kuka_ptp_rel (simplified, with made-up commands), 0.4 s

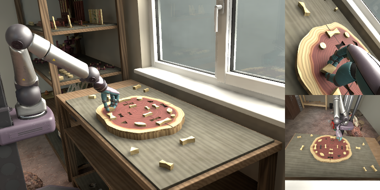R joints 94 34 73 124 -10 20 -44, 426 -117 65, 1 1 -100, 93 37 1, 20, tips 15 28 125, 24 63 126, 7 64 125, -10 43 56, -22 42 51. Torso joints 516. Base. Camera -97 -1412 582, 46 83 -31, 86 -50 -6

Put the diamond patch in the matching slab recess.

PTP_REL {A1 0.41, A2 -0.18, A3 0.49, A4 -0.10, A5 0.17, A6 0.37, A7 0.01}
GRIP(5.7)
SET_thumb({thumb_x -1.8, thumb_y -17.1, thumb_z 6.3})
SET_index({index_x 1.5, index_y 8.1, index_z 2.1})
SET_middle({middle_x 1.0, middle_y 8.1, middle_z 2.6})
